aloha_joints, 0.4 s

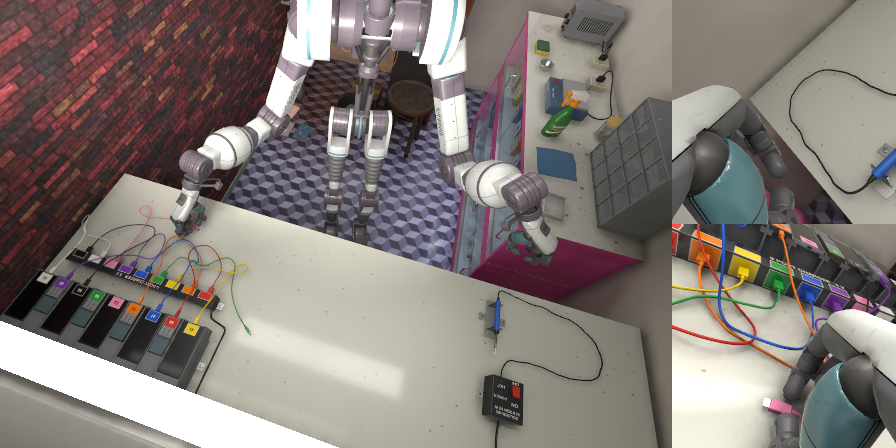R joints 0 18 34 109 18 -70 12, 486 -609 -1, 12 5 -99, 81 -58 7, 6, tips 24 39 132, 26 78 135, 9 54 92. L joints 30 18 9 111 -15 -111 39, 621 484 200, 0 1 -100, -50 -87 -1, 3, tips 24 -41 133, 27 -75 135, 9 -55 93. Torso joints 568. Base. Camera 1072 -109 1102, -50 2 -86, -4 100 5
[0.525, 0.321, 0.157, 1.939, -0.257, -1.929, 0.675, 0.02, 0.024, -0.041, 0.133, 0.027, -0.075, 0.135, 0.009, -0.055, 0.093, -0.006, 0.310, 0.586, 1.897, 0.322, -1.221, 0.202, 0.05, 0.024, 0.039, 0.132, 0.026, 0.078, 0.135, 0.009, 0.054, 0.092, 0.568, 0.000, 0.000, 0.000]

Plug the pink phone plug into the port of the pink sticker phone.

[0.528, 0.320, 0.155, 1.939, -0.259, -1.930, 0.675, 0.02, 0.024, -0.042, 0.134, 0.027, -0.075, 0.136, 0.009, -0.055, 0.094, -0.004, 0.309, 0.585, 1.891, 0.321, -1.213, 0.201, 0.00, 0.024, 0.044, 0.133, 0.028, 0.069, 0.135, 0.009, 0.054, 0.092, 0.568, 0.000, 0.000, 0.000]
